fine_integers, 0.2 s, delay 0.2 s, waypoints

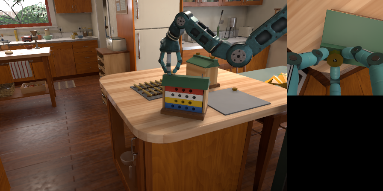R 413 -414 1122, 0 0 -100, -42 91 0, 28, tips 0 -22 152, 19 11 152, -20 11 152. Base. Camera 886 432 1377, -34 -87 -37, -92 38 -3
41281,-41383,112158,6775,-30638,-28,2815,0,-2199,15233,1937,1118,15234,-1972,1138,15224,0,0,0

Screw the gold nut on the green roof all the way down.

41278,-41244,112090,-199,-31378,-34,889,0,-1285,14835,960,574,14704,-1005,600,14694,-19,0,-1
